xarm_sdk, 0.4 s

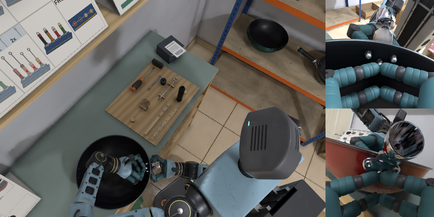R 291 189 50, 56 80 22, 75 -60 29, 0, tips 19 -7 109, 19 8 109, -19 6 111, -19 -7 113. L 285 201 51, -50 -67 -55, -86 47 21, 0, tips 19 7 110, 19 -8 110, -19 -7 110, -19 7 110. Base. Camera 105 348 1090, 32 -34 -88, -60 -80 9
right.set_servo_cartesian([290.8, 188.9, 50.3, 52.6, -68.9, -179.2])
right.set_gripper_position(0)
right.move_thumb(18.6, -7.4, 109.1)
right.move_index(18.6, 7.9, 109.1)
right.move_middle(-18.6, 5.8, 110.7)
right.move_ring(-18.6, -6.9, 113.4)
left.set_servo_cartesian([285.0, 200.7, 51.0, 158.7, -53.9, -101.0])
left.set_gripper_position(0)
left.move_thumb(18.6, 6.9, 110.0)
left.move_index(18.6, -8.0, 110.1)
left.move_middle(-18.6, -6.9, 109.8)
left.move_ring(-18.6, 6.8, 109.7)
base.move(0.0, 0.0, 0.0)

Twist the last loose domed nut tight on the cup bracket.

right.set_servo_cartesian([291.0, 189.2, 50.6, 52.7, -68.9, -179.4])
right.move_thumb(18.6, -4.6, 107.3)
right.move_index(18.6, 4.9, 107.1)
right.move_middle(-18.6, 3.4, 109.2)
right.move_ring(-18.6, -4.7, 112.3)
left.set_servo_cartesian([296.5, 191.0, 53.2, 224.2, -46.2, -163.8])
left.move_thumb(18.6, 3.0, 107.2)
left.move_index(18.6, -1.5, 106.1)
left.move_middle(-18.6, -2.5, 105.9)
left.move_ring(-18.6, 1.7, 106.0)
base.move(0.0, -0.1, 0.0)
